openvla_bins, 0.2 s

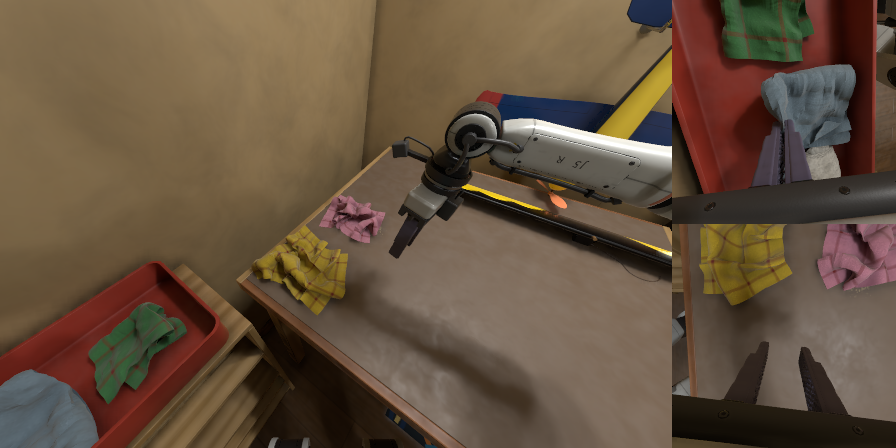R 145 46 492, -16 68 72, 68 -45 58, 41. L -520 285 324, 22 79 57, 79 20 -58, 3. Base. Head 0 45. Camera 1306, 0 -71 -71

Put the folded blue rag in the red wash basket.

100 119 137 130 125 114 82 119 131 140 137 119 138 2 128 128 128 128 128
